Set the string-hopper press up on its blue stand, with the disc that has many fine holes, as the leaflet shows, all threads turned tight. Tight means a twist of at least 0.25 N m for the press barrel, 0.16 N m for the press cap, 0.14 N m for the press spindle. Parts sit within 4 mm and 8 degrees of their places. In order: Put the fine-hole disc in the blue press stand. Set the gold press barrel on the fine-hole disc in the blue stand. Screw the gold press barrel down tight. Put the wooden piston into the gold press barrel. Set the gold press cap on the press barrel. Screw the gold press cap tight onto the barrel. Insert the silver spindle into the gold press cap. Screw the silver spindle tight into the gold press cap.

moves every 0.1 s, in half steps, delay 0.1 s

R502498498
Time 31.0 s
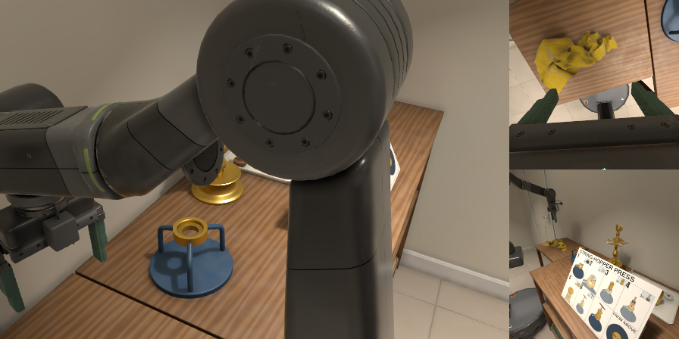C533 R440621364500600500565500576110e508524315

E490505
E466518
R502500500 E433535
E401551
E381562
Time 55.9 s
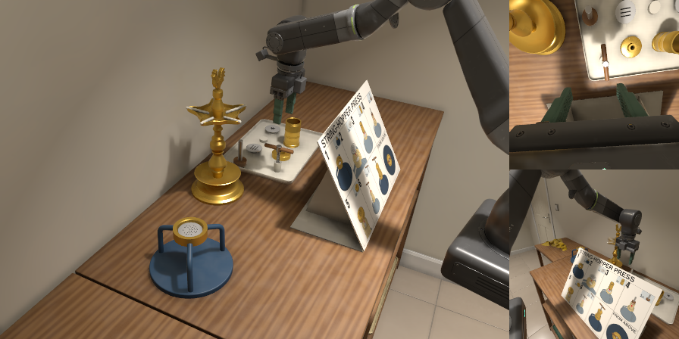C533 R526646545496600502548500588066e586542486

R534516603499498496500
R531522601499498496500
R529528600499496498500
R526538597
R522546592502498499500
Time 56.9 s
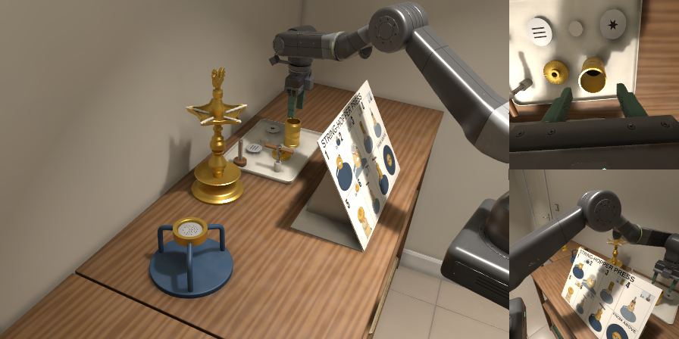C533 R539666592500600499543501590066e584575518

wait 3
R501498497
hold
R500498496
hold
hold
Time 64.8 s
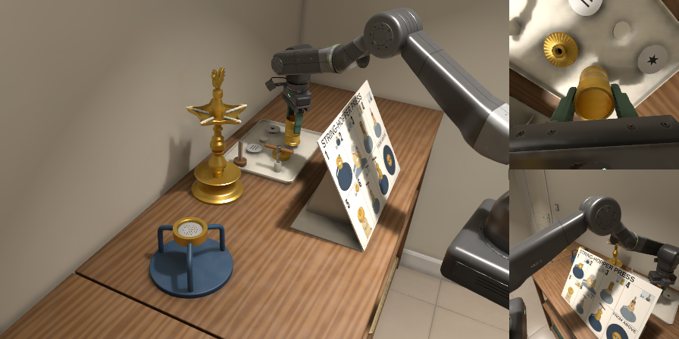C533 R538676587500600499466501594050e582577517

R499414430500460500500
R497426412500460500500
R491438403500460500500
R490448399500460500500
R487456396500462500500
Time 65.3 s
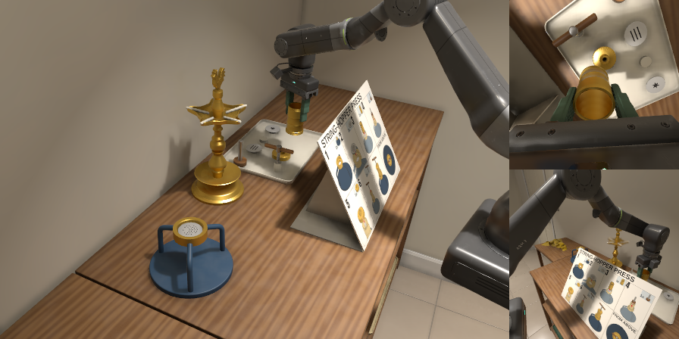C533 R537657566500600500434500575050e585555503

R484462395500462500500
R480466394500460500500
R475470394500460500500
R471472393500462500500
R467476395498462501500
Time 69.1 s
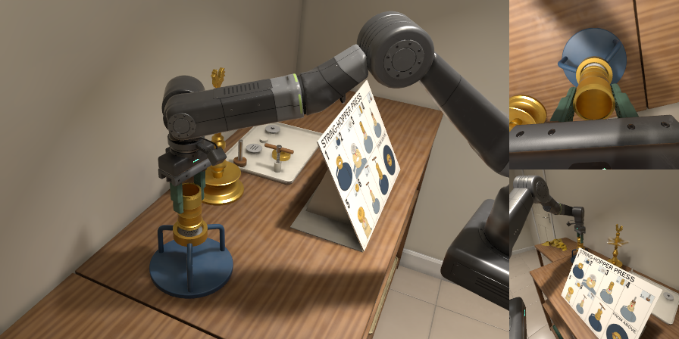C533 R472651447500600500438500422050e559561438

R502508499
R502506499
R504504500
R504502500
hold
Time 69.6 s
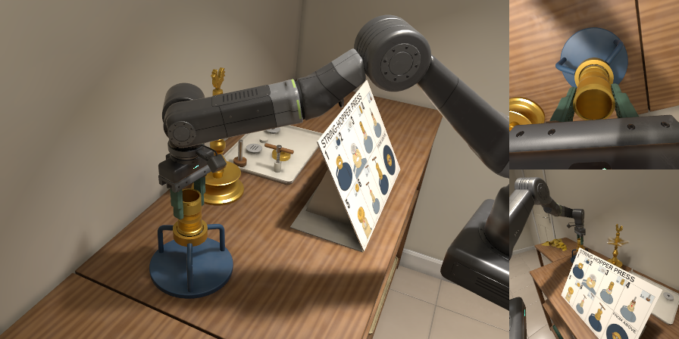C533 R472654447500600500438500422050e558562437

R504500500
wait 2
R504500500500548500500
R504500500500596500500
R504500500500614500500
R503500501500614500500
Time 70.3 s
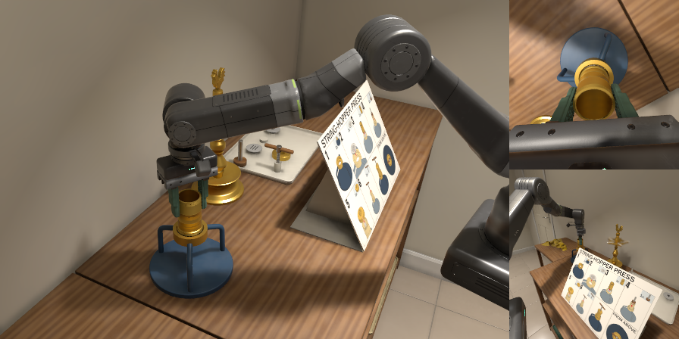C533 R472654447500600500410500457050e558562437

R503500501500616500500
R503500501500616500500
R503498501500616500500
R503498501500614500500
R503498501500614500500
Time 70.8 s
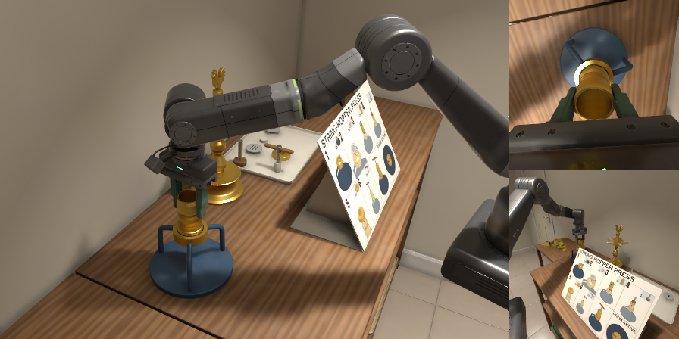C533 R472654447500600500420500561050e558562438

R503498501500616500500
R503498501500616500500
R503498501500616500500
R503498501500616500500
R503498501500616500500
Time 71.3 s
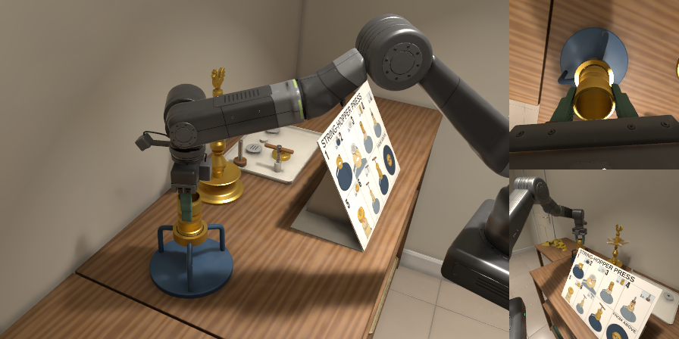C533 R472654447500600500506500600050e558562437

R503498501500614500500
R503498501500614500500
R503498501500616500500
R503498501500616500500
R503498501500616500500
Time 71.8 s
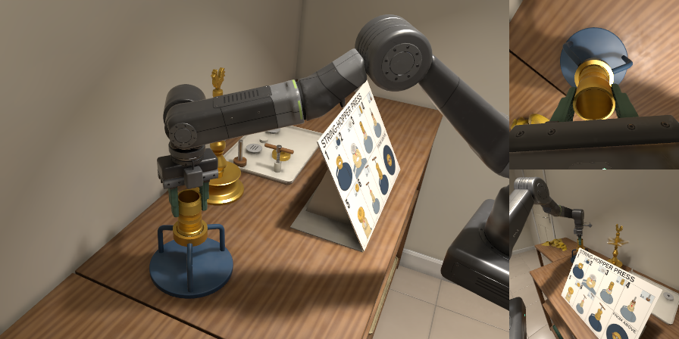C533 R472655447500600500595500531050e558562437

R503498501500616500500
R503498503500616500500
R503498503500606500500
R503498503500566500500
R503498501500524500500
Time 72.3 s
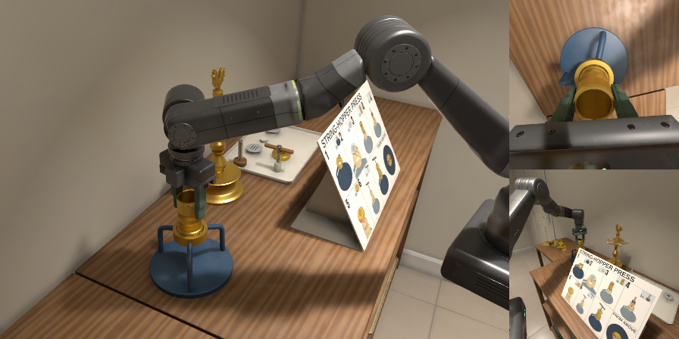C533 R472655447500600500576500435050e558562437

hold
hold
R503496501500500500500
hold
hold
hold
R503498501500500500510
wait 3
R504498499500496500500
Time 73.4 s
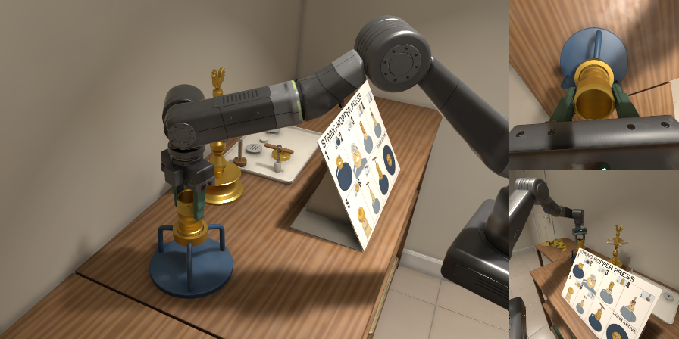C533 R472655447500600500573500431060e558562437

R504498499500460500500
R504498500500414500500
R504498500500390500500
R503498501498386501500
R503498501498386501500
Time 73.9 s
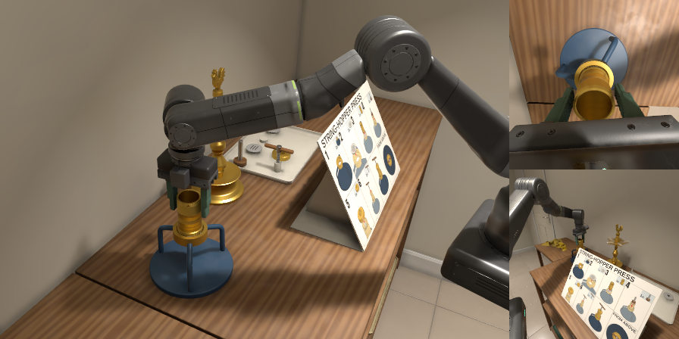C533 R472655447500600501598500478060e558562437

R503498501501384502500
R504498500501384502500
R504498500500386500500
R503498501500386500500
R502498499500384500500
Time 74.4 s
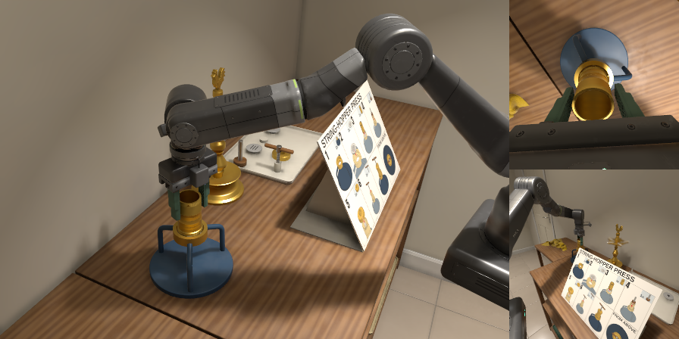C533 R472655447500600500565500576060e558561438

R502498499500384500500
R503498501500384500500
R503498501500384500500
R503498501501386502500
R502498499501386502500
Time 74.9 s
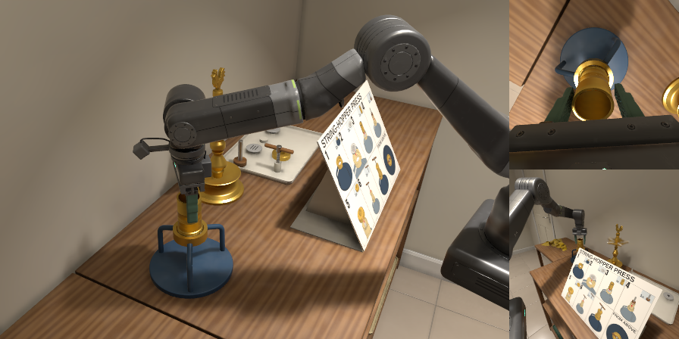C533 R472655448500600499462501592060e558562438

R502496499500384500500
R503496501500384500500
R503498501501384502500
R504498500501386502500
R504498499500386500500
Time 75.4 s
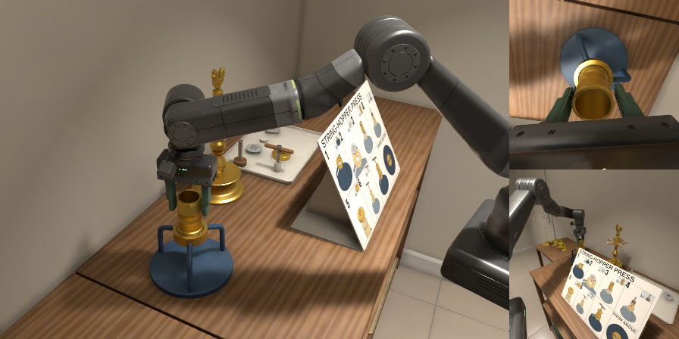C533 R472655448500600500400500509060e558562438

R502498499500384500500
R502498499500388500500
R504496500500424500500
R504498500501470502500
R503498501501494502500
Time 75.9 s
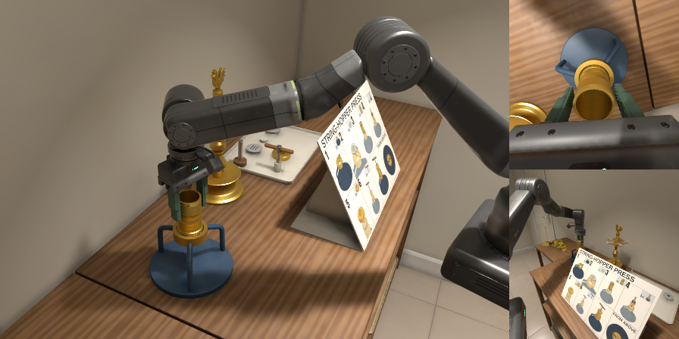C533 R472655447501600500436500423060e558562437

hold
R502498499500500500480
hold
hold
hold
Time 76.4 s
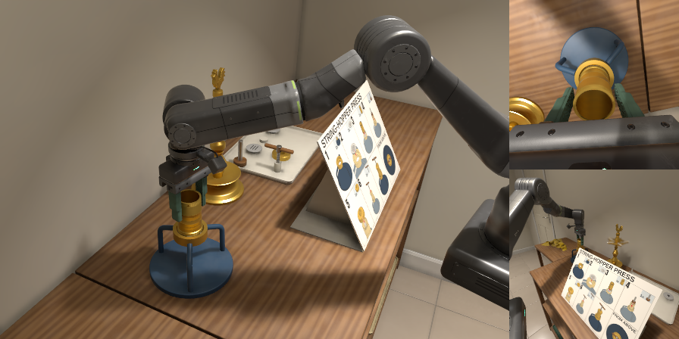C533 R472655447500600500439500421060e558562437

hold
hold
R503498501500504500500
R503498501500540500500
R503498501500586500500
R503498501500610500500
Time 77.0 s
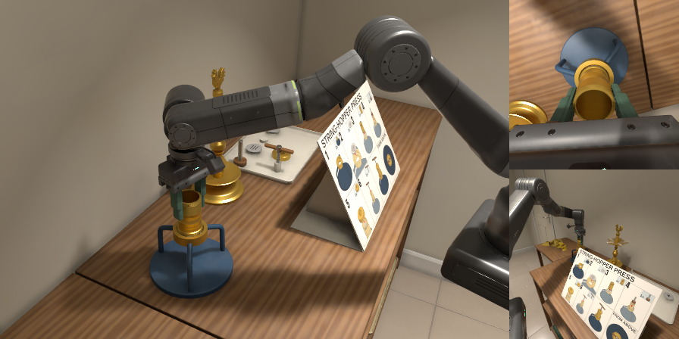C533 R472655447500600500429500429050e558562437

R503498501500614500500
R503498501500614500500
R503498501500616500500
R503498501500616500500
R503498501500616500500
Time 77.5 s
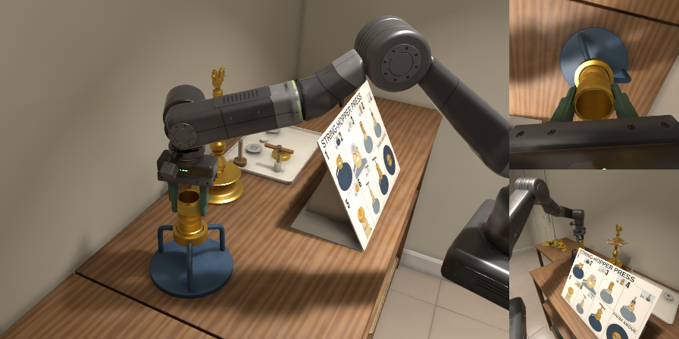C533 R472655447500600500404500528050e558562437

R503498501500616500500
R503498501500614500500
R503498501500614500500
R503498501500616500500
R503498501500616500500
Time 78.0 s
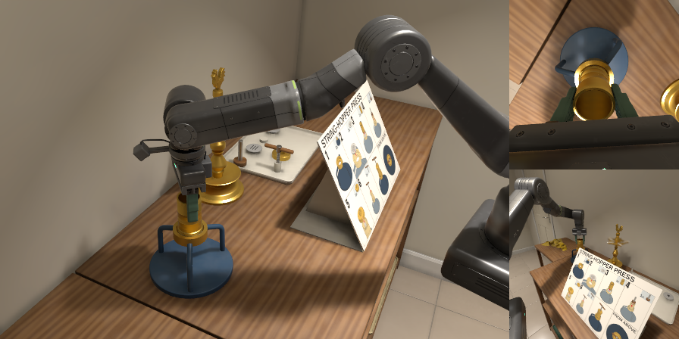C533 R472655447500600500480500598050e558562437

R503498501500616500500
R503498501500616500500
R503498501500614500500
R503498501500614500500
R503498501500616500500
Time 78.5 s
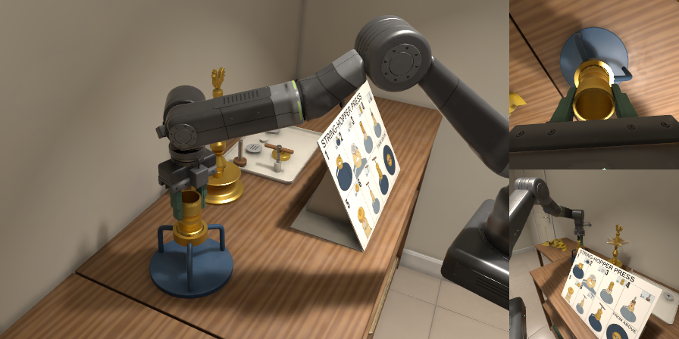C533 R472655447500600500578500563050e558562437

R503498501500616500500
R503498501500616500500
R503498501500616500500
R503498501500612500500
R503498501500576500500
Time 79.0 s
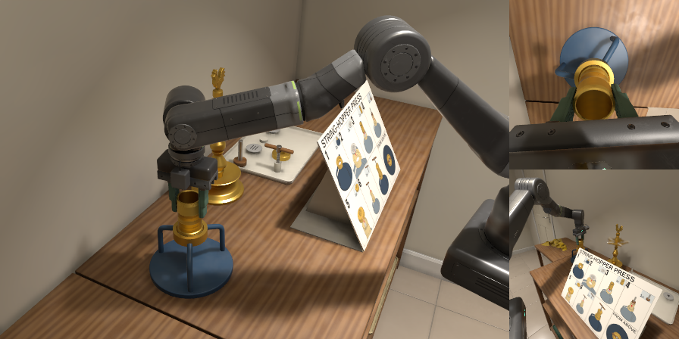C533 R472655447500600500592500460050e558562437

R503498501500530500500
hold
hold
R503498501500500500510
hold
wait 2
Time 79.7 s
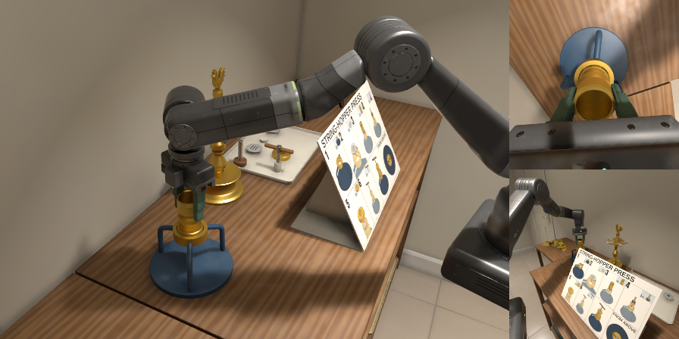C533 R472655447500600500573500432050e558562437

hold
R504496500
R504496500500482500500
R504498499500438500500
R502498499500400500500
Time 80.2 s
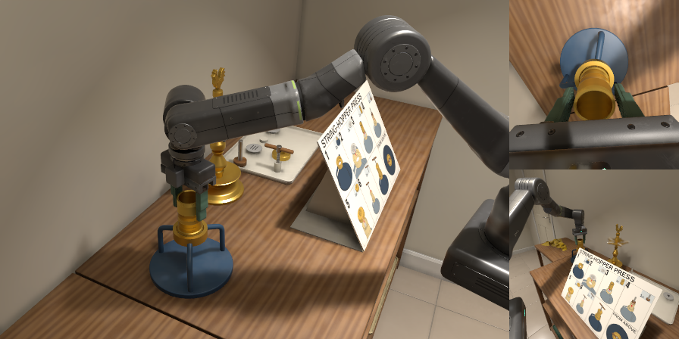C533 R472655447500600500580500441060e558562437

R502498499501386502500
R504498500500384500500
R504498500500384500500
R503498501500386500500
R503496501500386500500
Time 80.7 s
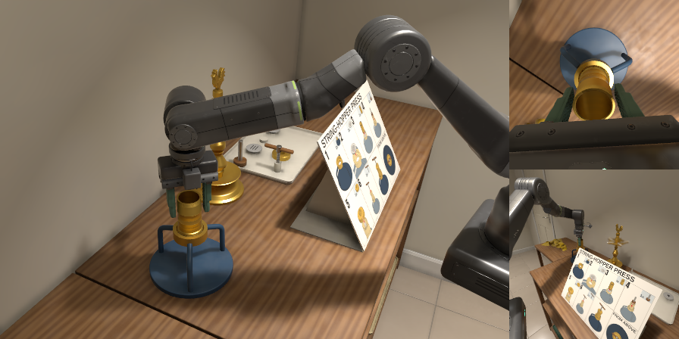C533 R472655447500600500591500542060e558562437

R504498500500384500500
R503498501500384500500
R503498501500384500500
R503498501500386500500
R502498499500386500500
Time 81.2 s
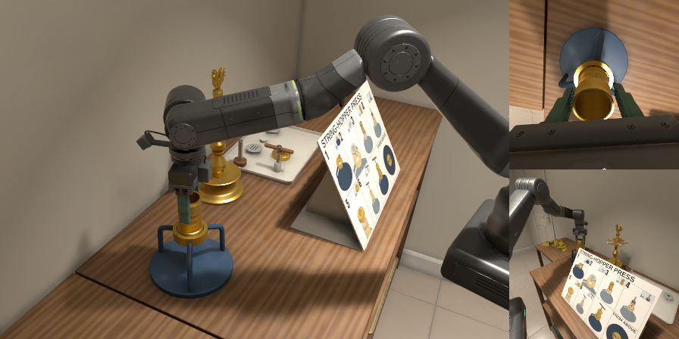C533 R472655448500600500505500600060e558562438

R502498499500384500500
R502498499500384500500
R503496501500384500500
R504496500500384500500
R504498500500386500500
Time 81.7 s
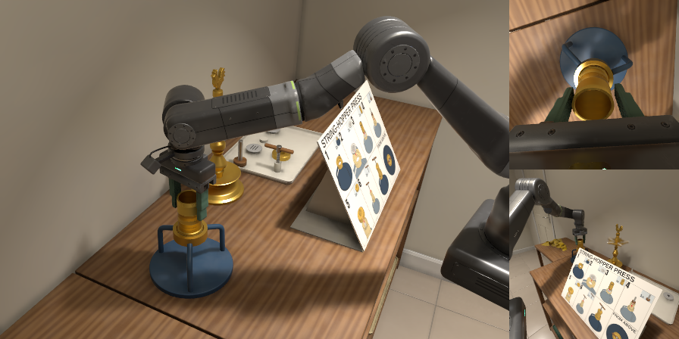C533 R472655448501600500413501550060e558562438

R502498499501386502500
R502498499501384502500
R502498499500384500500
R503498501500386500500
R503498501500404500500
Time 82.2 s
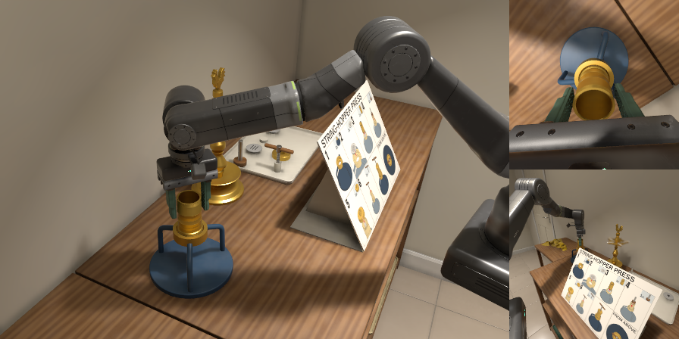C533 R472655447500600500415501447060e558562437

R504496500500446500500
hold
R502498499
hold
R502498499500500500480
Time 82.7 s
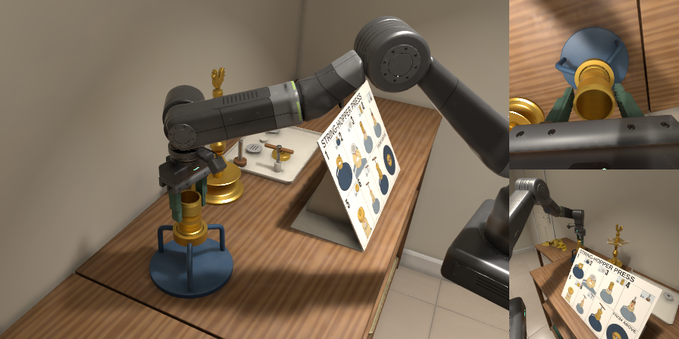C533 R472655447500600500438501421060e558562437

hold
R504498500
hold
hold
hold
R503498501500520500500
